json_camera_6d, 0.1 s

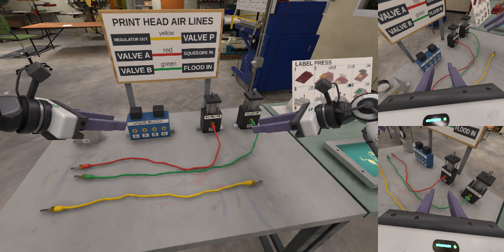R 238 -1 575, -63 14 77, 65 -45 61, 44. L -209 -10 484, 46 5 89, 83 34 -45, 45. Base. Camera 491, 0 -80 -60
{"right": {"position": [0.238, -0.001, 0.575], "rotation": [-0.431, -0.882, -0.191, 0.650, -0.450, 0.612], "gripper": 0.044}, "left": {"position": [-0.209, -0.010, 0.484], "rotation": [0.322, -0.940, -0.110, 0.827, 0.336, -0.452], "gripper": 0.045}, "base": [0.000, 0.000, 0.000]}

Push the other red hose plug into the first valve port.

{"right": {"position": [0.238, -0.001, 0.575], "rotation": [-0.430, -0.882, -0.192, 0.651, -0.450, 0.611], "gripper": 0.044}, "left": {"position": [-0.208, -0.010, 0.484], "rotation": [0.323, -0.940, -0.109, 0.827, 0.336, -0.451], "gripper": 0.045}, "base": [0.000, 0.000, 0.129]}
